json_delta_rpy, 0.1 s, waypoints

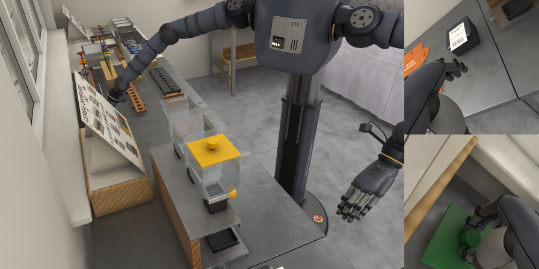R 475 -695 40, 0 0 -100, 87 -49 0, 19, tips 15 28 124, 24 61 126, 6 63 125, -10 41 61, -21 40 55. L 430 398 165, 0 0 -100, -94 34 0, 96, tips 15 23 117, 22 -117 118, 4 -118 118, -12 -118 115, -28 -115 95. Base. Camera 1150 464 819, -63 -54 -56, -62 78 -5

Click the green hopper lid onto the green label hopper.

{"right": {"position": {"x": -44.7, "y": 16.9, "z": 89.5}, "rotation": {"roll": -0.7, "pitch": 0.0, "yaw": 8.1}, "grip": 0.04, "thumb": {"thumb_x": 2.1, "thumb_y": 21.8, "thumb_z": -7.4}, "index": {"index_x": -2.2, "index_y": -11.5, "index_z": -3.7}, "middle": {"middle_x": -0.8, "middle_y": -11.0, "middle_z": -5.0}, "ring": {"ring_x": -1.0, "ring_y": 1.0, "ring_z": -4.5}, "little": {"little_x": -0.1, "little_y": 1.3, "little_z": -3.1}}, "left": {"position": {"x": -0.2, "y": 0.6, "z": 0.5}, "rotation": {"roll": 0.0, "pitch": 0.1, "yaw": -0.7}, "thumb": {"thumb_x": 1.0, "thumb_y": 0.5, "thumb_z": -0.9}, "ring": {"ring_x": -0.9, "ring_y": -0.1, "ring_z": 0.0}, "little": {"little_x": 0.0, "little_y": 0.0, "little_z": 0.1}}, "base": {"forward": 0.2, "left": 0.0, "turn_left": 0.0}}
